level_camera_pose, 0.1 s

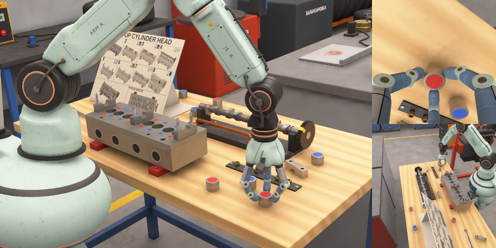R 154 624 1050, 1 100 1, -72 0 70, 36, tips 0 -26 147, 23 13 146, -23 13 146. Base. Camera 655, -2 38 92, 100 6 0
R538656513501600501428500570036t500500500i500500500m500500500 B500500500

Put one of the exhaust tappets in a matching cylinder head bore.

R538656513501600501428500570018t500505500i496498500m504498500
